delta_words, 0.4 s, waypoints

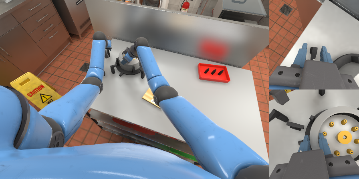R -70 609 596, -47 83 28, 51 0 86, 27. L -215 630 746, -4 83 56, 100 0 7, 38. Base. Camera 1606, 0 86 51, 100 0 0

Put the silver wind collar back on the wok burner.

R up 1 tipaway 1 tipright 1 close 7 L down 24 near 1 tipaway 0 B500499500
